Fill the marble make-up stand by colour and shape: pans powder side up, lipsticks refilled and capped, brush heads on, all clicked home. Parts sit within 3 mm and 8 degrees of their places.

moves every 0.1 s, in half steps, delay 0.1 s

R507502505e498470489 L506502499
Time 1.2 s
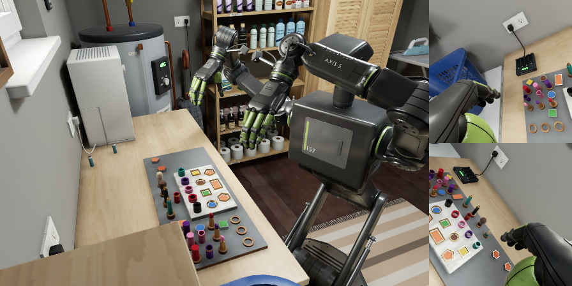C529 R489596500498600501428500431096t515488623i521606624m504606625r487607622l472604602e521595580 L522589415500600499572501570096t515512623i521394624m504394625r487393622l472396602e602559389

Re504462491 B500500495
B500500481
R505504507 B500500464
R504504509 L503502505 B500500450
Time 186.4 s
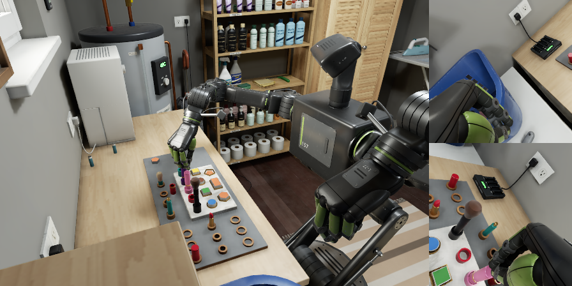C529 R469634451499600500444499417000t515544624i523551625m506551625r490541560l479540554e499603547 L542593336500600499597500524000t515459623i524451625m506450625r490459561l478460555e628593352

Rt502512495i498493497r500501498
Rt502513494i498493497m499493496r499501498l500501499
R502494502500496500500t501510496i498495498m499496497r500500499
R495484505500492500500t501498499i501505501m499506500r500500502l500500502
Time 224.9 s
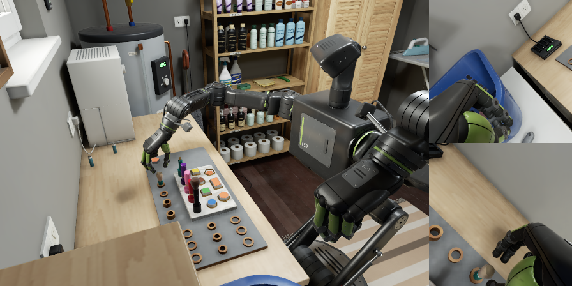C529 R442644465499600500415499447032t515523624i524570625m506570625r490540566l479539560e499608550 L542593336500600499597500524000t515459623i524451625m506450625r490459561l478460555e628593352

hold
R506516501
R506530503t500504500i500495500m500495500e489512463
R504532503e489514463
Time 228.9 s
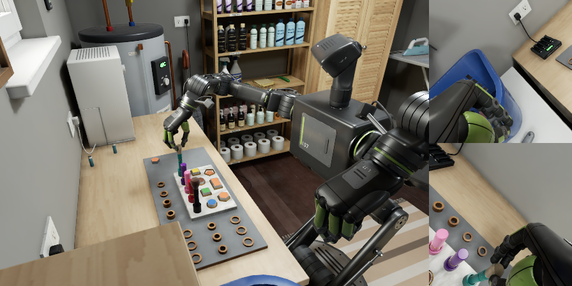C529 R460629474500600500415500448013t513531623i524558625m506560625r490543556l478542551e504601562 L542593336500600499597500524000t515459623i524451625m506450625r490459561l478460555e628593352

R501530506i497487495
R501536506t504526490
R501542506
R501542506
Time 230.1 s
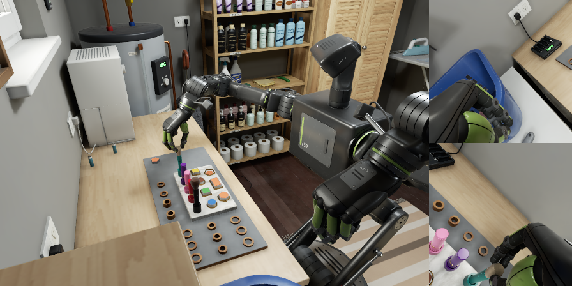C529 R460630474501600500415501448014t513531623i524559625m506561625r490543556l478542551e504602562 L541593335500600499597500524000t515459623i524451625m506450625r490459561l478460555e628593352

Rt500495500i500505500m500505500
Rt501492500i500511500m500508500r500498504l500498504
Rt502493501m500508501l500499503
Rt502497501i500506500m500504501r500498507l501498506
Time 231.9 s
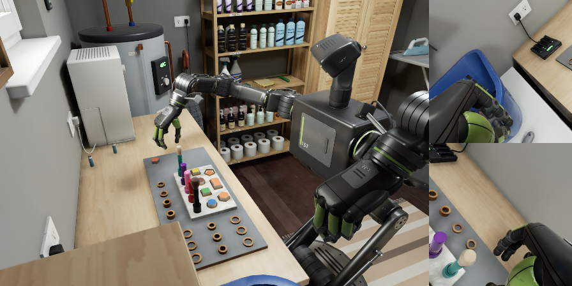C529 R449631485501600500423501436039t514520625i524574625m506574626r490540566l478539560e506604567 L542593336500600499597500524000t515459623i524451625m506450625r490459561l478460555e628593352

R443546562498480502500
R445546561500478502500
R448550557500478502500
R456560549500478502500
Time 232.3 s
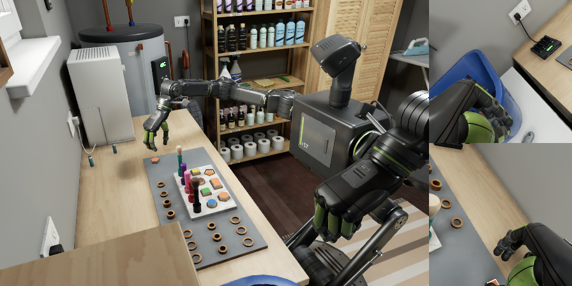C529 R436641498500600499435500424039t514519625i524574625m506574626r490540566l478539560e508610571 L542593336500600499597500524000t515459623i524451625m506450625r490459561l478460555e628593352

R468564539500480502500
R486556522500488502500
R501542506500494502500
R506520501
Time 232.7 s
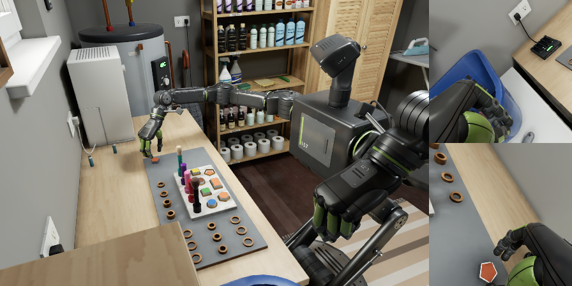C529 R429653504500600499444499417039t514519625i524574625m506574626r490540566l478539560e507615570 L542593336500600499597500524000t515459623i524451625m506450625r490459561l478460555e628593352

hold
hold
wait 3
R504500499
hold
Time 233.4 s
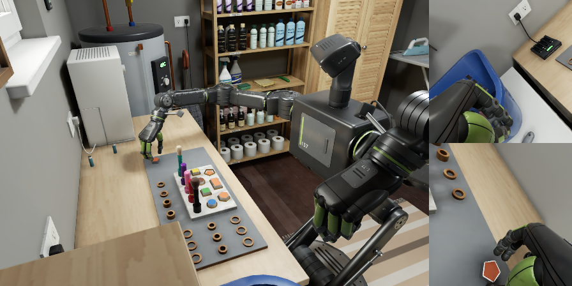C529 R429655504500600499445499417039t514519625i524574625m506574626r490540566l478539560e508617570 L542593336500600499597500524000t515459623i524451625m506450625r490459561l478460555e628593352

hold
R504500503
hold
R504502503
R504514503
R502526502t501507500i500495500m500494500
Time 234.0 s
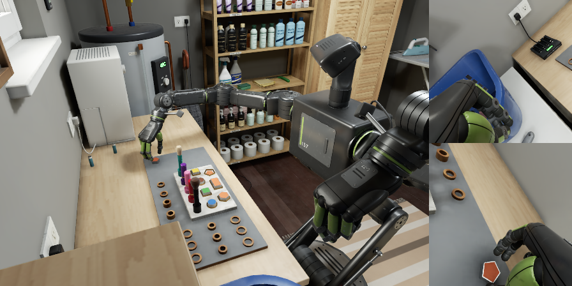C529 R429655504500600499445499417039t514519625i524574625m506574626r490540566l478539560e507617570 L542593336500600499597500524000t515459623i524451625m506450625r490459561l478460555e628593352

R502528502
R504522501t500507500i500495500m500494500
R506510501500500500500t500505500i500495500m500494500
Rt500505500i500495500m500494500
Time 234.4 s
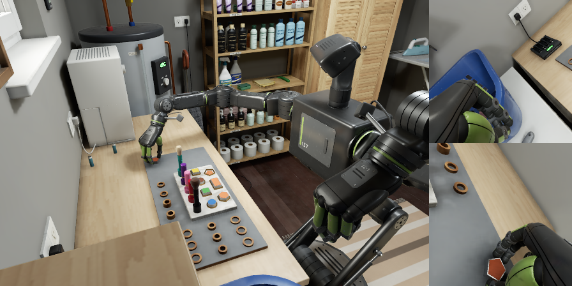C529 R428660504500600499445499417028t515526625i524569625m506568626r490540566l478539560e507619570 L542593336500600499597500524000t515459623i524451625m506450625r490459561l478460555e628593352

Rt500501500i500499500m500499500
R504502503t501508498i499497499m500497498r500500499l501500499
R504502503t501515496i499495498m500494497r500500497l501500497
Rt502519494i499492497m500492496
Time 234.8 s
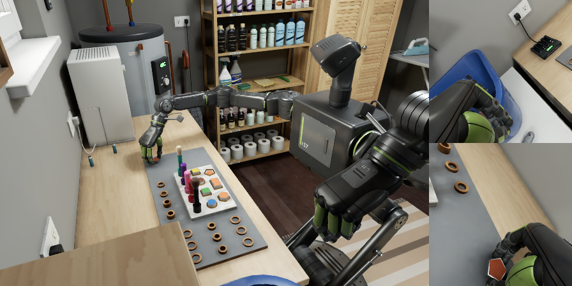C529 R428660504500600499445499416025t515526625i524567626m506567626r490540566l479539560e507619570 L542593336500600499597500524000t515459623i524451625m506450625r490459561l478460555e628593352

R504496501r500500497l501500497
R504476501500498500500i499491498m500491497r500500497l501501497
R506450501500496500500t501517495e468480447
R508422500498490500500r500500497l500500498
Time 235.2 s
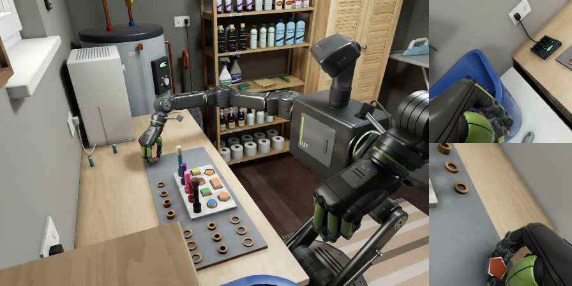C529 R428658504500600499446499416023t516529624i524567625m507566625r490540562l479539556e507618569 L542593336500600499597500524000t515459623i524451625m506450625r490459561l478460555e628593352

R513404496498486502500m499490497r500500497l500500498
R538410485500484500500
R560424473500482500500
R576442466500482500500r500501498l500501498
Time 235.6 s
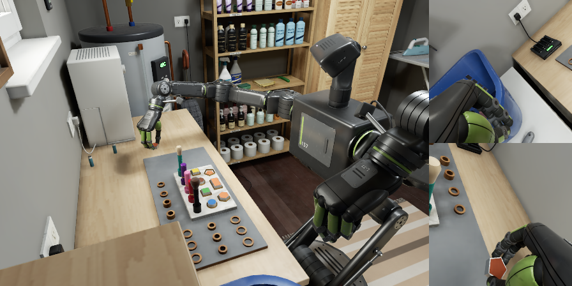C529 R432640502500600499454499411023t515529624i524567625m506566626r491540559l479539553e506611568 L542593336500600499597500524000t515459623i524451625m506450625r490459561l478460555e628593352

R587458462500484500500
R591466461500486500500e491488482
R593468459498486500500r499501499l500501499
R593468459498484500500
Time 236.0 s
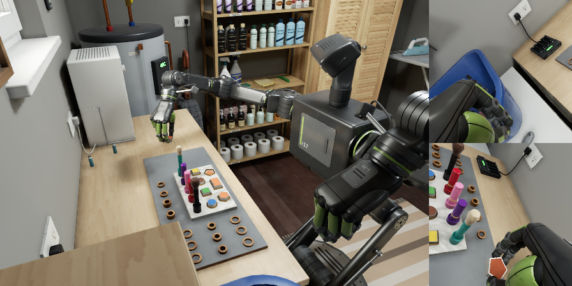C529 R450630494499600500465500406023t515529624i524567625m506566626r491541557l479540551e509608572 L542593336500600499597500524000t515459623i524451625m506450625r490459561l478460555e628593352

R593470459500484498500
R592470459500484498500r500502499l500501500
R592476457498484500500
R589502460498480500500
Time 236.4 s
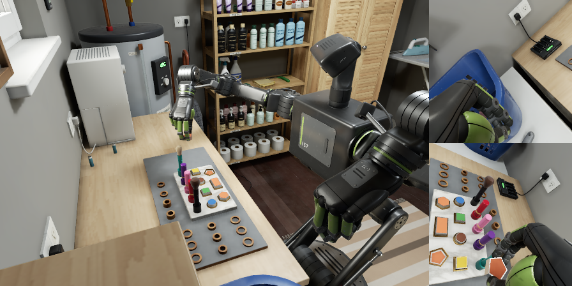C529 R470623485499600500477500403023t515529624i524567625m506566626r490542556l478541551e510606572 L542593336500600499597500524000t515459623i524451625m506450625r490459561l478460555e628593352

R577534468500478498500e479508470
R550568481500480498500e484520479
R522594494498484500500
R508606502498484500500
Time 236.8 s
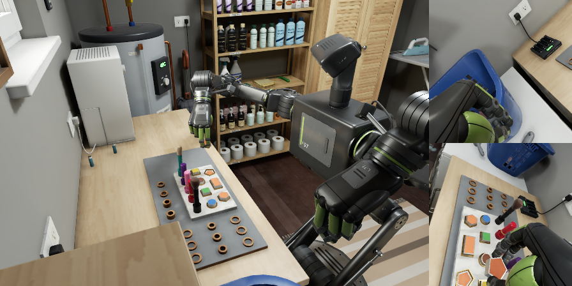C529 R486630477500600500492500400023t515529624i524567625m506566626r490543556l478542551e509607572 L542593336500600499597500524000t515459623i524451625m506450625r490459561l478460555e628593352

R503602505500486500500
R503578505500490500500
R504552503500494500500
R504526503
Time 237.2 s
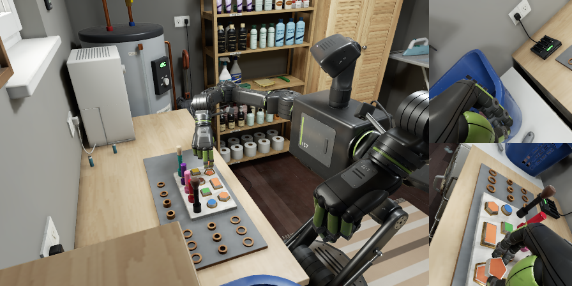C529 R486651477500600500502500400023t515529624i524567625m506566626r490543556l478542551e511615574 L542593336500600499597500524000t515459623i524451625m506450625r490459561l478460555e628593352

R502508502
hold
hold
R504506503494498501500
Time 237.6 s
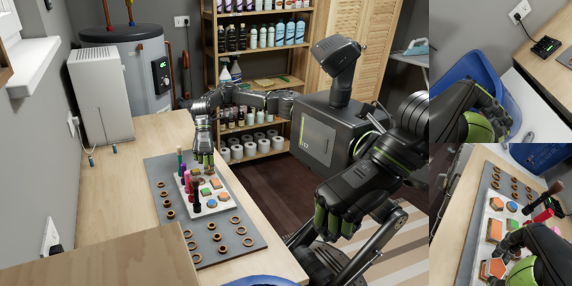C529 R486654477500600500503500400023t515529624i524567625m506566626r490543556l478542551e511617574 L542593336500600499597500524000t515459623i524451625m506450625r490459561l478460555e628593352

R504514503489496502500
R503516505
R503512505
hold
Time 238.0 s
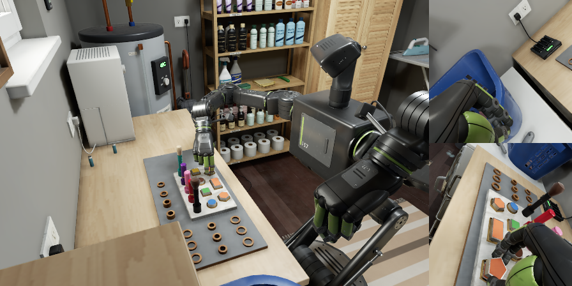C529 R487656477499600496505496400023t515529624i524567625m506566626r490543556l478542551e512618576 L542593336500600499597500524000t515459623i524451625m506450625r490459561l478460555e628593352

R502504500
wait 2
R502502502
Rt500513496i499493498m500494497
Rt500504499i500498499m500498499
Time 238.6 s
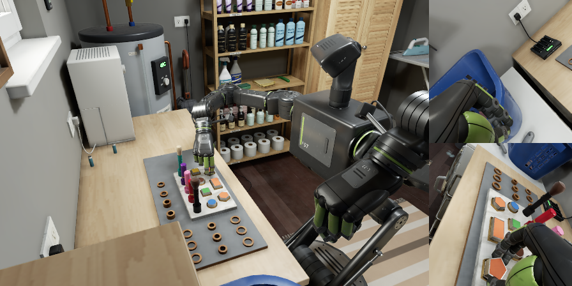C529 R487656477499600496505496400023t515528624i524567625m506565625r490543556l478542551e512618576 L542593336500600499597500524000t515459623i524451625m506450625r490459561l478460555e628593352

Rt500499500i500501500m500501500
R504500503t500497500i500504500m500503500
Rt500496500i500505500m500505500
Rt500495500i500506500m500507500r500498504l501498503
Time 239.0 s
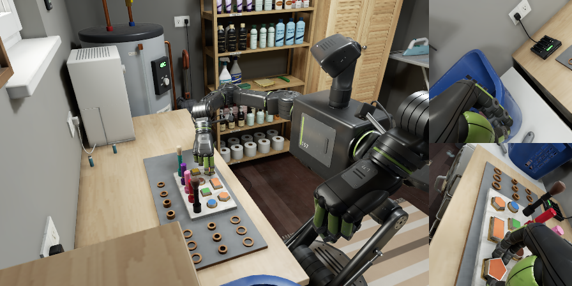C529 R486657477499600496505496400027t515526624i524568625m506567625r490543556l478542551e512618576 L542593336500600499597500524000t515459623i524451625m506450625r490459561l478460555e628593352

Ri500502500m500505500l500499503
Rt500498500m500502500r500498507l501498505
Ri499499500l500499503
Rr500500504
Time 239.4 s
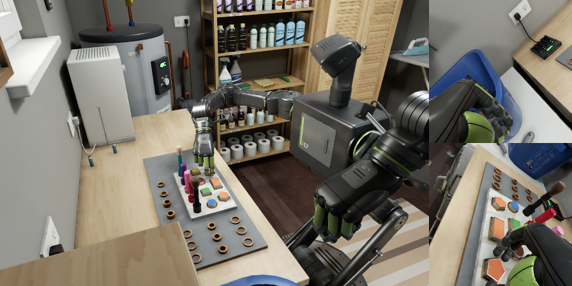C529 R487657477499600496505496400036t515521624i524572625m506573625r490541560l478541554e512618576 L542593336500600499597500524000t515459623i524451625m506450625r490459561l478460555e628593352

R502500502r500500502l500500502
R502490502r500500502
R504482501t500505500i500496500m500495500r500500502l501499503
R502482498504500499500
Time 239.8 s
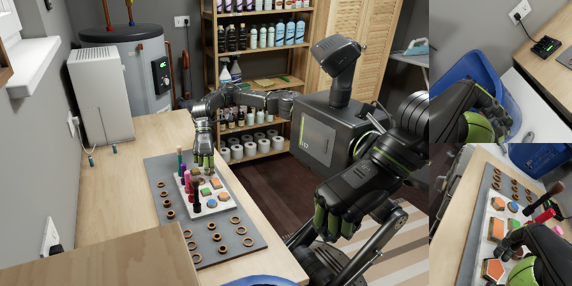C529 R486656477499600496505496400036t515521624i523572625m506573625r490541564l478540557e512618576 L542593336500600499597500524000t515459623i524451625m506450625r490459561l478460555e628593352

R501484494508500500500t500505500i500496500
R501490496t500504500i500496500m500495500l500500501
Rt500504500i500496500m500495500
Rt500504500i500496500
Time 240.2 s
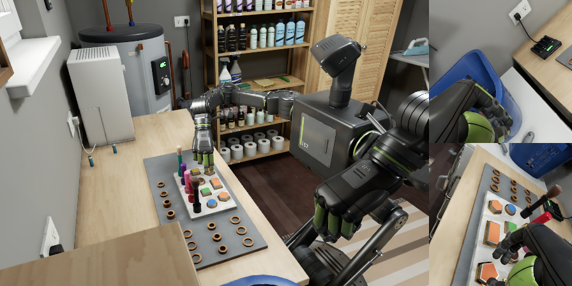C529 R486652476500600500505500400025t515527624i523567625m506567625r490541566l479539559e510616574 L542593336500600499597500524000t515459623i524451625m506450625r490459561l478460555e628593352

Rt500504500i500496500m500495500
Rt500504500i500496500m500495500
Rt500504500i500496500m500495500
Rt500504500i500495500m500495500
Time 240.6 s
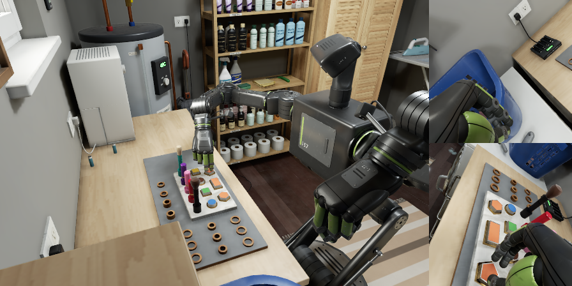C529 R486652477500600500505500400015t515531624i523562625m506561625r490541566l479539560e510616574 L542593336500600499597500524000t515459623i524451625m506450625r490459561l478460555e628593352

R502502502t500505500i500495500m500495500
R502510502t500505500i500495500m500495500
R502518500t500505500i500495500m500495500
R502522500t500505500i500495500m500496500e481506472
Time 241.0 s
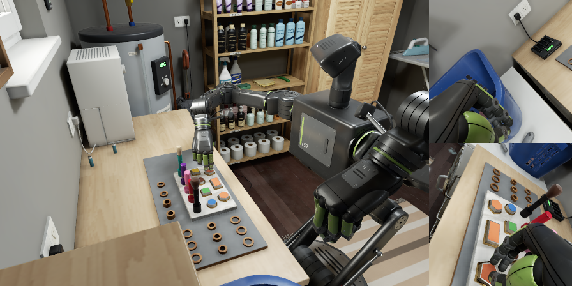C529 R486653476500600500505500400004t515537625i524556625m506555625r490541566l479539560e510617574 L542593336500600499597500524000t515459623i524451625m506450625r490459561l478460555e628593352

R502520502t499505500i500495500
R499526504t500504499i500498499m500498499
R500532502t500510497i499495498m500494498r500500498l500501498
R500534502502498498500t501516494i498492497m500491496r500500497l501500497
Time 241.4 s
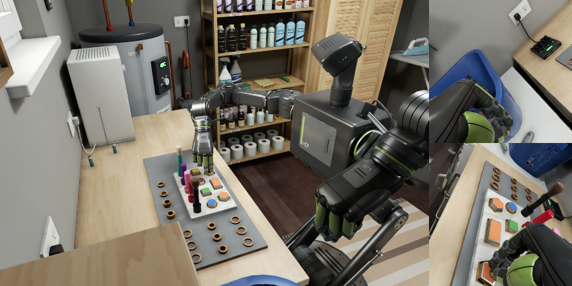C529 R486654476499600499505499400000t516542624i524552626m506551626r490541566l479539560e510616574 L542593336500600499597500524000t515459623i524451625m506450625r490459561l478460555e628593352

Rt501516494i498491497l501501497
Rm499493496r500500497l501501497
Rt501513495i498494498m499494497r500500497
Rm499495497l500500498
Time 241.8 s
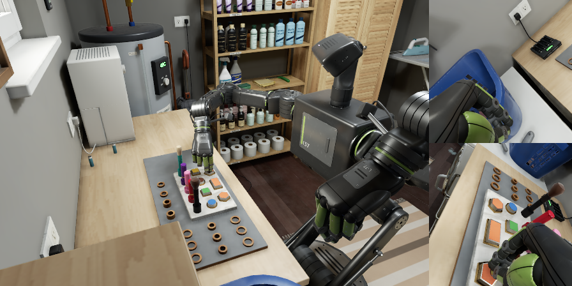C529 R486655476499600499505499400000t516544624i524550625m507549625r490541563l479540556e510617573 L542593336500600499597500524000t515459623i524451625m506450625r490459561l478460555e628592352

R503522505t500513495r500500497l500500498
R501510504t500512496l500500498
R502498502
R504486501t500511496r500501498l500501499
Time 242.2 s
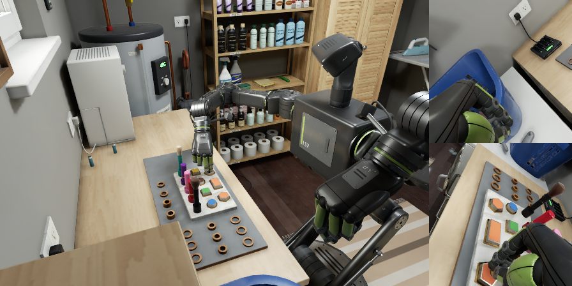C529 R486655476500600499506499400000t516544624i524550625m507549625r490541559l479540554e509617573 L542593336500600499597500524000t515459623i524451625m506450625r490459561l478460555e628593352

R506484499t500510496i498495498m499496498
Rr499501499
Ri498494498r499501500
Rt501512495i498493497m499495497
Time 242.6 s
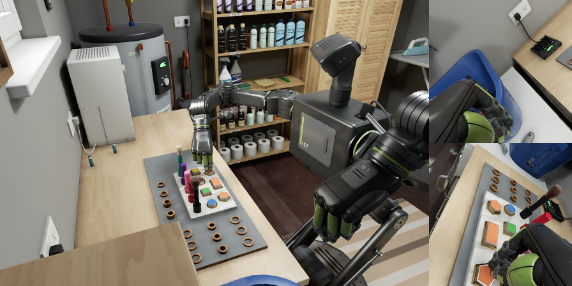C529 R486652475500600500506500400000t516544624i524551626m506549625r490542558l478541553e509616572 L542593336500600499597500524000t515459623i524451625m506450625r490459561l478460555e628593352

hold
hold
R504502503t501511496r500501498l500501499
R503502505t500503499i499497499m500499499l500501498
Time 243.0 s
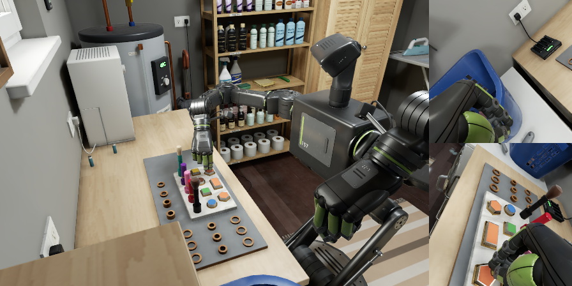C529 R486652475500600500506500400000t516544624i524551625m506549625r490542558l478541553e509616572 L542593336500600499597500524000t515459623i524451625m506450625r490459561l478460555e628593352

Rt499502499i500498499m500499500r500500499l500500499
Rm499500500r500499502l501499502
Rm500499500r500499503
hold
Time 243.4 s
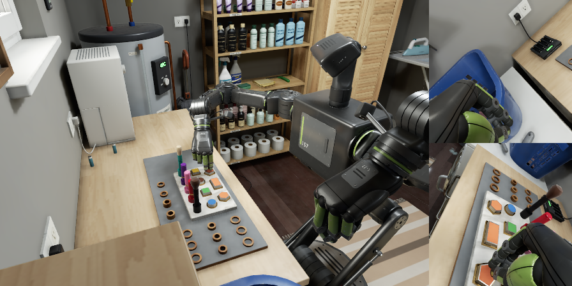C529 R486653476500600500506500400000t515543624i524551625m506550625r490542557l478541552e509616573 L542593336500600499597500524000t515459623i524451625m506450625r490459561l478460555e628593352

R507488503t500500499i500501500m500502500r500500502l501500501 Lt501499500i500499500m500499500
R513464507t499489501i501510502m500512501r500500502l501499502 Lt501509501i501489502m501489501r500500502l501500502
R526438515t499477501i502520501m500519501r500500504l500499503 Lt501521501i501477502m500482501l501501504
R540420524t499475501i500522500m500520500 Lt501524501i502473501m500480500
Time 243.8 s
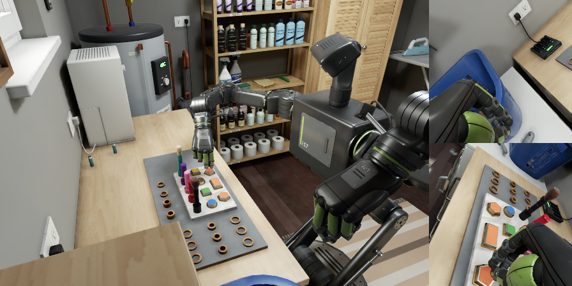C529 R487649476500600500506500400000t515541624i525553626m505553625r490542560l479541554e510615573 L542593336500600499597500524000t515460624i524448625m506448625r490459561l478460555e628593352

R551410530i499515499m500517499r500501503 Lt500517500i499483499m500482500r500500502l500500502
R557408533i498509499r500500502l500500502e497470493 Lt499508500i499492499l500500501
R555410533498500498500t501498500m501505500e496472491 Li498498499r500500502l500500501
R555410533r500499501e492474486
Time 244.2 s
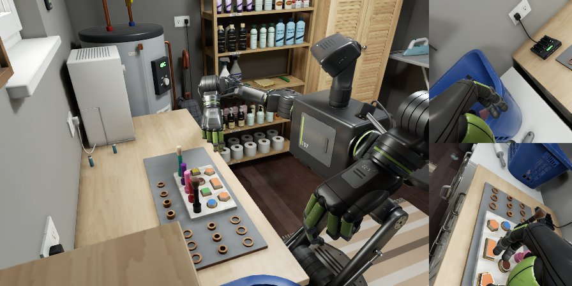C529 R497631482499600500505500400042t514517625i524575626m506575625r490542564l478540557e513609577 L542593336500600499597500524043t516482624i524424626m506425626r490459564l479461559e628593352

R548422528r500499501l500500501e489474482 Lr500501501
R537444521 Lr500501501
R522466512r500499501
R509486506l501499501
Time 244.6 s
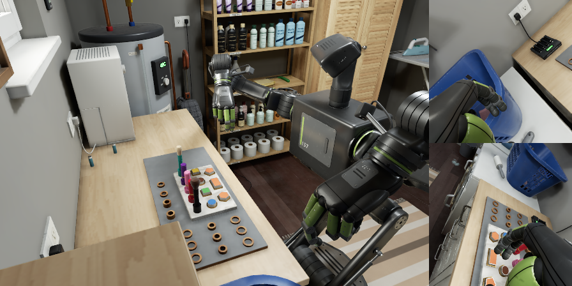C529 R506615488500600500505500400044t515517625i524577625m507577625r490541565l478540559e515603579 L542593336500600499597500524045t515484625i523423625m507423626r490459565l479461560e628593352

hold
R504500503
hold
hold
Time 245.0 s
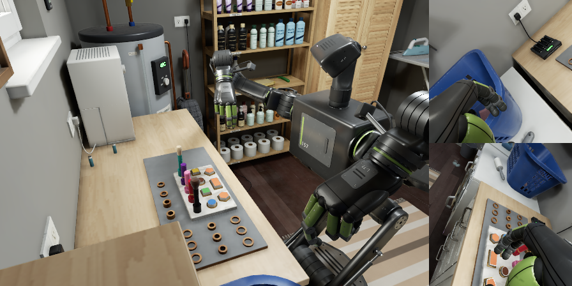C529 R507613488500600500505500400044t515517625i524577625m507577625r490540566l479539560e515603579 L542593336500600499597500524045t515484625i523423625m507423626r490460566l479461560e628593352

hold
hold
hold
hold
